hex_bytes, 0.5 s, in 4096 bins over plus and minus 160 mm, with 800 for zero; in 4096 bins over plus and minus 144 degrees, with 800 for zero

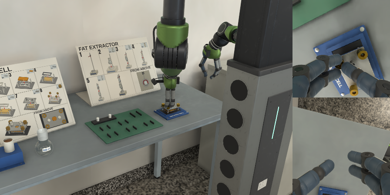R 328 539 1529, 0 100 0, 80 0 -59, 20, tips 0 -19 146, 12 18 146, -12 18 146. L 117 625 1353, -1 100 0, -8 0 100, 0, tips 0 9 144, 12 -7 146, -12 -7 145. Base. Camera 681, 1 40 92, 100 -2 0

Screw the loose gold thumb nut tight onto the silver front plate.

800800800800800800D668008008008008008008008008008047FF79D801800794F3D80084180A80079E8138007C080A800800800
